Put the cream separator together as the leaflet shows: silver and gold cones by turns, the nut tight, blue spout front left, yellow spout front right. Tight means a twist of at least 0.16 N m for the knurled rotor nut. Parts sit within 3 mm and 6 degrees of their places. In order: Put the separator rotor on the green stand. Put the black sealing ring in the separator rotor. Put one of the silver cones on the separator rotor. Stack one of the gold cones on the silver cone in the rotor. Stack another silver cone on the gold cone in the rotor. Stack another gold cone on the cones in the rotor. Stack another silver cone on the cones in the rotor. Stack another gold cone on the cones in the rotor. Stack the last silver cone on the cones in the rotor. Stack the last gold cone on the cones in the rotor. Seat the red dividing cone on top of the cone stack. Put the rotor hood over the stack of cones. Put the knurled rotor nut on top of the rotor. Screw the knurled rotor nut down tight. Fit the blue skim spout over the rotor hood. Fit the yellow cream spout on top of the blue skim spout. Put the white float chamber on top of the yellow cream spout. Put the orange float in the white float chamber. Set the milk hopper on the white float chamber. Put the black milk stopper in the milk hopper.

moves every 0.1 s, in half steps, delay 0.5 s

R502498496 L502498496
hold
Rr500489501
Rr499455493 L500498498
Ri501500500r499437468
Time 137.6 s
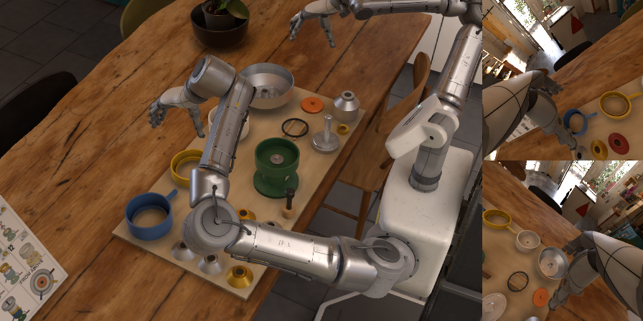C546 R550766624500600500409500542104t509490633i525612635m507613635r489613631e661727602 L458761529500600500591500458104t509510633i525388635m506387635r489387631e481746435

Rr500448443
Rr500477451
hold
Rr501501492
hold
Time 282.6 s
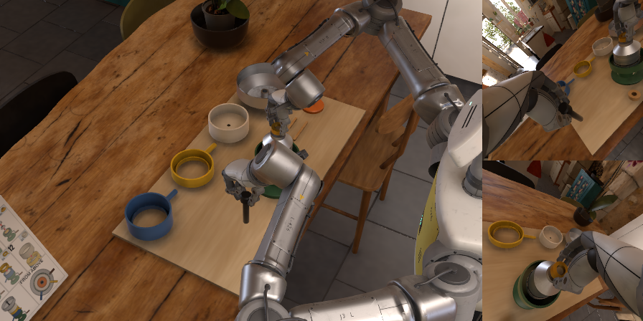C546 R522789556499600498473501596032t514525634i526573635m507573635r489546560e589722595 L498774479500600500571500429020t515470634i527434635m506434635r489453560e505743374

R502500498500608500500t502522494e470522491 Lt500479494
R502500498500608500500t502523494 L502500500t500479493
R502500498500608500500t502523494 Lt500479493
R502500498498608500500t502523494e507528522 Lt500479493
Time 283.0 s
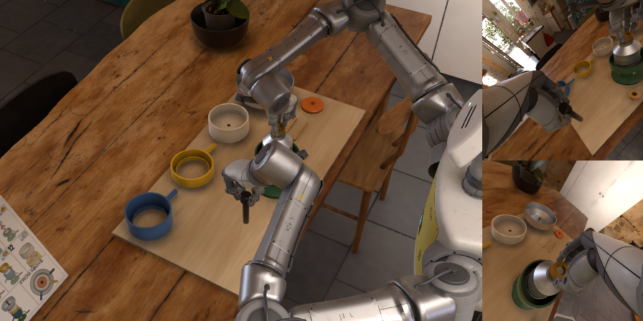C546 R522789556500600500549500587032t514525634i526573635m508573635r489546560e575711581 L498774479500600500571500429020t515469634i526433636m506434635r489453560e505743374

R502500498498608500500t502522494 Lt500479494
R502500498500608500500t503523494 Lt500479494
R502500498500608502500t503523494 Lt500479494
R502500498498608502500t503523494 Lt500479493
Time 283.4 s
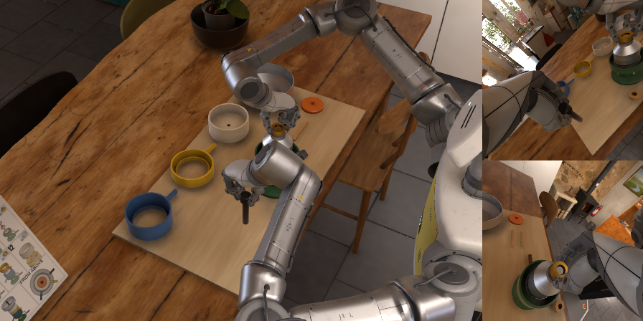C546 R523789555500600501597500526032t514525634i526573636m508573636r489546560e570712578 L498774479500600500571500429020t515470634i526433636m506434635r489453560e505743374

R500500498498608502500t503523494 Lt500479493
R500500498498608502500t503523494 Lt499479493
R502498498498608502500t503523494 Lt499479494
R502498498500608502500t503523494 Lt499479494
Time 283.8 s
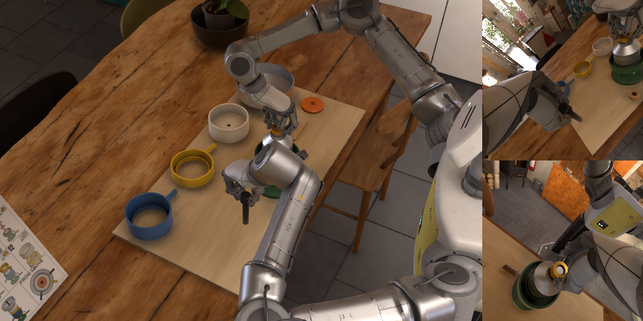C546 R522789555501600501587500450032t514525634i526573636m508573636r489546560e575717584 L498774479500600500571500429020t515470634i526433636m506434635r489453560e505743374

R500500498500608502500t503523494 Lt499479494
R500500498498610502500e587504522 Lt499479493
R502498498498608502500e579504516 Lt499479493
R502498498498586502500t501512498i499494499m499495499 Lt499479493
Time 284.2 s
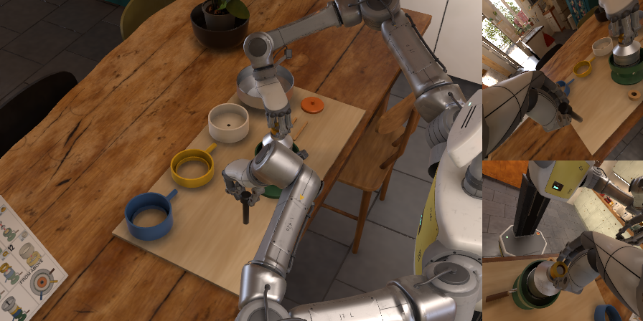C546 R522789555500600501526501403032t514525634i526573635m508573635r489546560e590718594 L499774479500600500571500429020t515470634i526433636m506434635r489453560e505743374

R500498498500552502500t500499500i500499500m500499500 Lt499479493
R500498496500522502500i500501500m500501500 Lt499479494
Lt499479494
Rt500501500i500502500m500501500 Lt499479494
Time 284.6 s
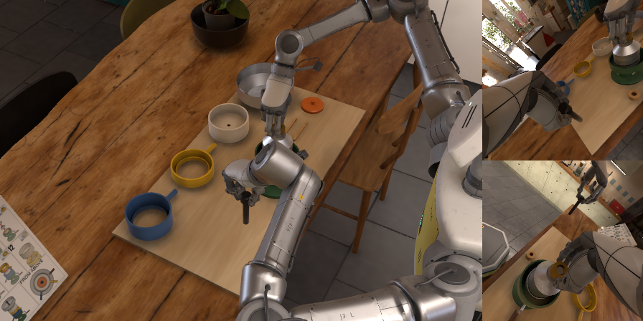C546 R522789555501600501449501414032t514525634i526573635m508573635r489546560e609718600 L499774479500600500571500429020t515470634i526433636m506434635r489453560e505743374

R502498498t500500499m500502500 Lt499479493m500509496
Rt499496500i500505500m500505500 Lt499479493
Rt499495500i500506500m500507500r500498505 Lt499479493
Rt500501500i499502500m500502500r500499506 Lt499479493
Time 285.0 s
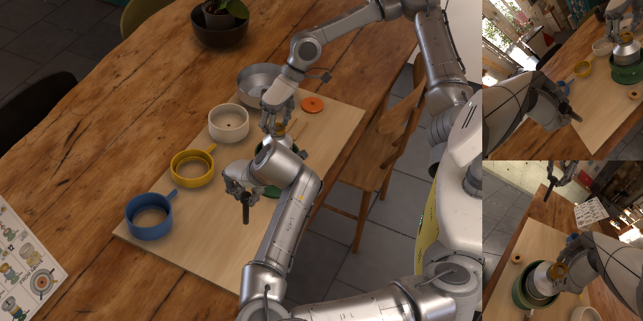C546 R522789555500600500424500435035t514522634i526574636m507574636r489546560e617717601 L498774479500600500571500429020t515470634i526433636m506434635r489453560e505743374

Rt500500499i499502500m500502500r500499506 Lt499479493
Rt500499500i499504500m499503500r500499506 Lt499479494
Rt500498500i500504500 Lt499479494
Rr500499503 Lt499479494
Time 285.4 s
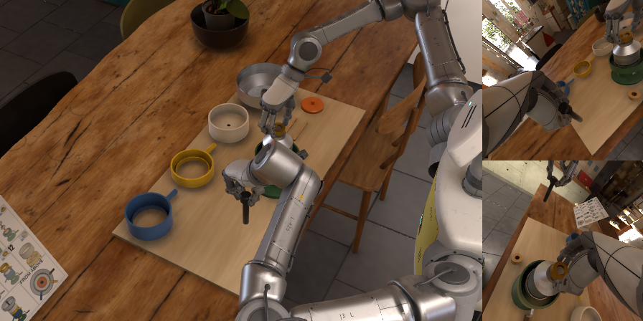C546 R522789555500600500424500435041t514520634i526577636m507577636r489546561e618717601 L499774479500600500571500429020t515470634i526433636m507434635r489453560e505743374

Lt499479493
Lt499479493
R502498498500474500500 Lt498479493
R502498498502430500500 Lt498479493
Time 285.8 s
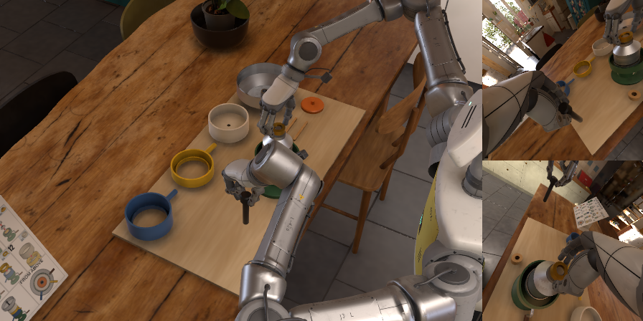C546 R522789555500600500424500435047t513519634i525582636m507582636r489544569e618717601 L498774479500600500571500429020t515470634i526433636m507434635r489453560e505743374

R502500496500402500500 Lt498479494
R500500494498392498500 Lt498479494
R500498494500392498500 Lt498479493
R502498494500392500500 Lt498479493
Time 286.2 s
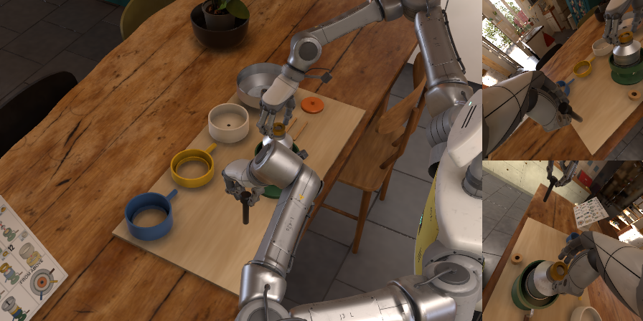C546 R522789555500600500425500434048t513518634i526583636m506583636r489543571e618717601 L499774479500600500571500429020t515470634i526433636m507434635r489453560e505743374

R504498496500392498500 Lt498479493
R504498496502390498500e398504459 Lt498479493
R502498496502390498500 Lt498479494
R500498496502392498500 Lt498479494
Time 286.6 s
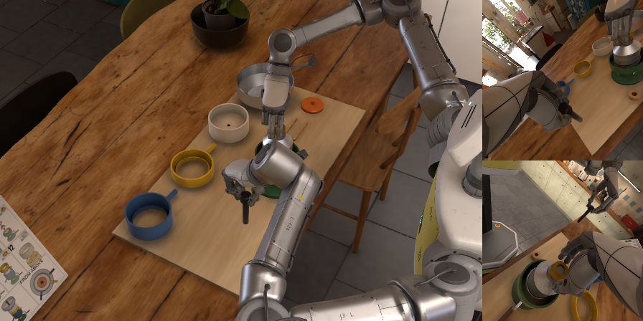C546 R522789555500600500486500401048t513518634i526583636m506583636r489543571e606722601 L498774480500600500571500429020t515470634i526433636m507434635r489453560e505743374

R502498496502392498500e424494453 Lt498479494
R502498498504392498500 Lt498479493
R502496498504392498500e452466450 Lt498479493
R502496498504390500500e468442447 Lt498479493
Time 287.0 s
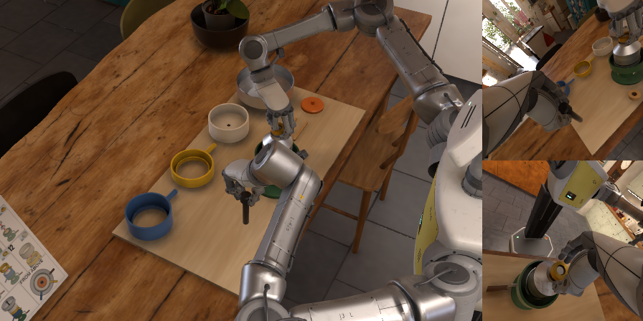C546 R522789555499600499561500421048t513518634i526583636m506583636r489543571e587724595 L498774480500600500571500429020t515470634i526433636m507434635r489453560e505743374

R504496498504390500500e482444455 Lt498479493
R504496498504392500500 Lt498479493
R502496500502392500500e507470486 Lt498479494
R500496502502392500500 Lt498479494
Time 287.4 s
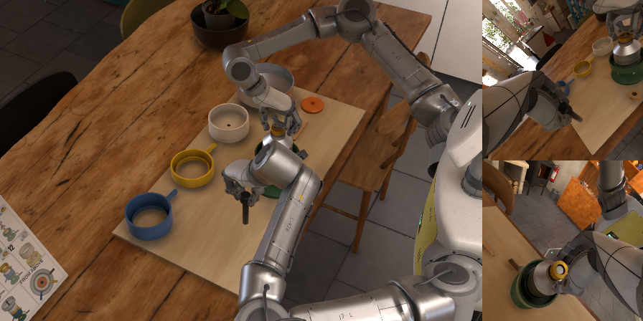C546 R522789555500600499599500488048t513518634i526583636m506583636r489543571e574722586 L498774479500600500571500429020t515470634i526433636m507434635r489453560e505743374

R500496502502392500500 Lt498479494
R502496500502392500500 Lt498479493
R502496500502390502500e559486527 Lt498479493
R500496498500390502500 Lt498479493
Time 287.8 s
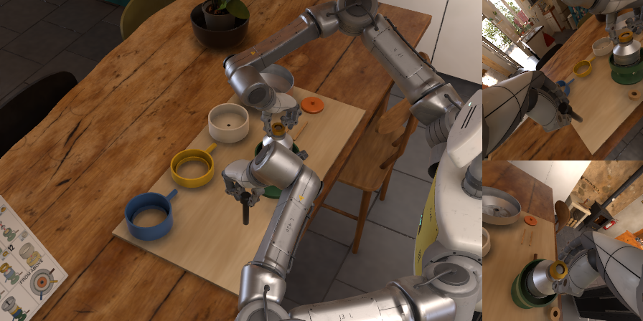C546 R523789555500600499578501563048t513518634i526583636m506583636r489543571e571712579 L498774479500600500571500429020t515470634i526433636m507434635r489453560e505743374

R502496498500392502500 Lt498479493
R502496500500392502500t500501500i500499499m500499499 Lt498479493
R502498500500392502500t500502500i500498499m500498499 Lt498479494
R500498498498392502500t500507499i500496499m500496499r500500499 Lt498479494
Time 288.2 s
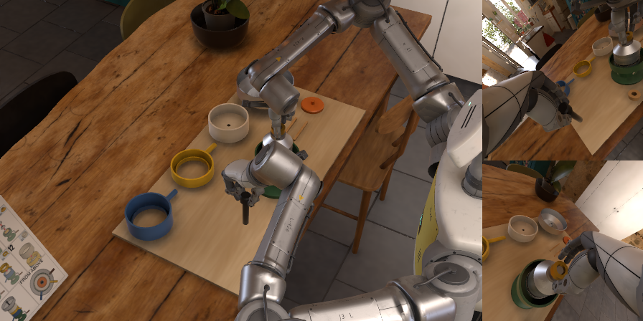C546 R522789556501600500509500600048t513518634i526583636m506583636r489543571e578708581 L498774479500600500571500429020t515470634i526433636m507434635r489453560e505743374

R502496498498394502500t500501500i500499500m500499500r500500501 Lt498479494
R502496498498398502500t500504500i500499501m500499500r501500500 Lt498479493
R500496498498418504500t500498501i500501501m500501501r500500501 Lt498479493
R500496500498456506500 Lt497479493
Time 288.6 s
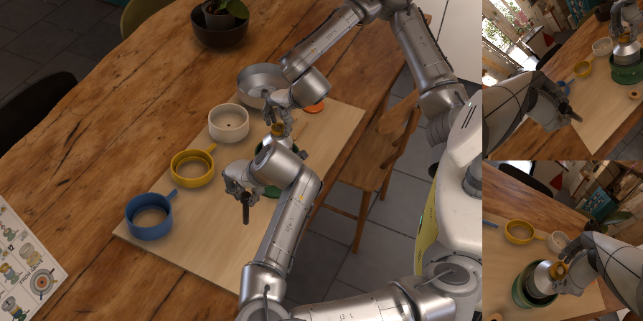C546 R522789556502600500435501576047t513519634i526582635m506582635r489543571e595709591 L498774479500600500571500429020t515470634i526433636m507434635r489453560e505743374

Re512502503 Lt497479493
R500498496 Lt497479493
Rt501504500i500496500m500496500 Lt497479493
Rt501506500i500494500m500494500 Lt497479494
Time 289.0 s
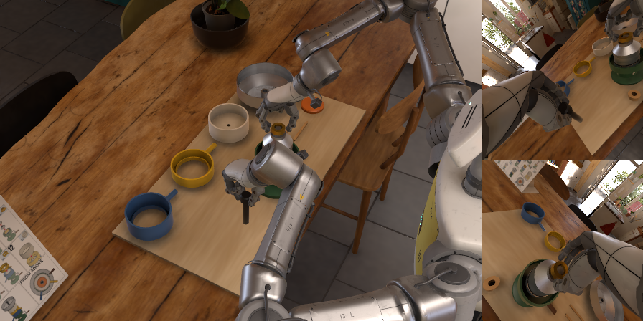C546 R522789555502600501401502511041t514523634i526581635m506580635r489543571e614717600 L499774479500600500571500429020t515470634i526433636m507434635r489453560e505743374

Rt500502500i500494500m500494500 Lt497479494
Rt500502500i500498500m500498500 Lt497479494
Rt501507499i500498500m500498499r500500499 Lt497479493
Rt501516496i499495498m500495497r500500497 Lt497479493
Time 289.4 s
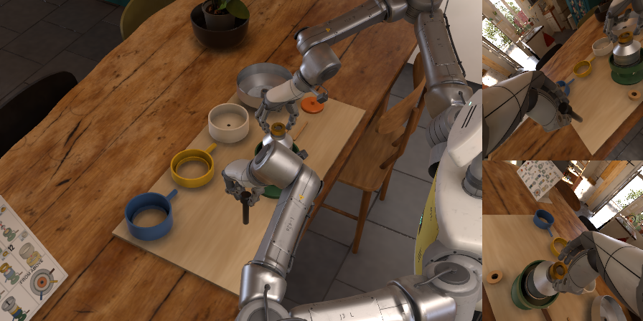C546 R522789555500600501400500500043t514521634i526581636m506581636r489543572e619719602 L498774479500600500571500429020t515470634i526433636m507434635r489453560e505743374

Rt502523494i499491497m500491496 Lt497479493
Rt502522494r500500497 Lt497479493
R502498496500518498500t502521495i499489498m500489497r500500497 Lt497479493
R502498496500556498500t501521495r500500497 Lt497479494
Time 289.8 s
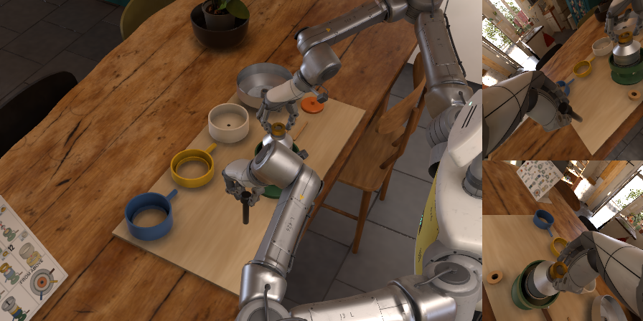C546 R522789556500600500400500500036t514523635i526575636m506575636r489543572e619719602 L499774479500600500571500429020t515470634i526433636m507434635r489453560e505743374

R502498496500586500500t501521495i498490498r500501497 Lt497479494
R500498498502602502500t501521494m500490497r500501497e411458466 Lt497479494
R500498498502606500500t501521494r500501497 Lt497479493
R500498498502608498500t501522494r500501497 Lt497479493
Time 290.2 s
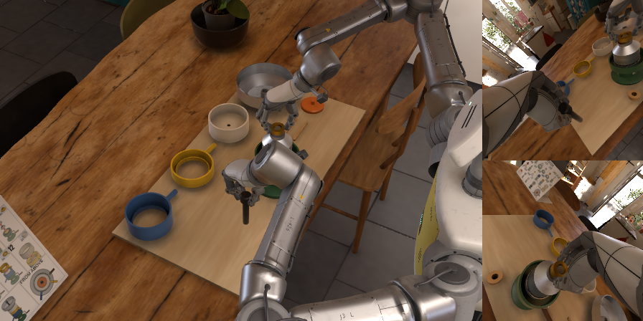C546 R522789556500600500400500501032t515526634i526574635m507575635r489543568e619719602 L499774480500600500571500429020t515470634i526433636m507434635r489453560e505743374

R502498498504608498500t501522494e386472443 Lt497479493
R502498496504608498500t501522494r500501498 Lt497479493
R502498496502608498500t501522494r500501499 Lt497479494
R502498498502608498500t501522494r500501499e418506456 Lt497479494
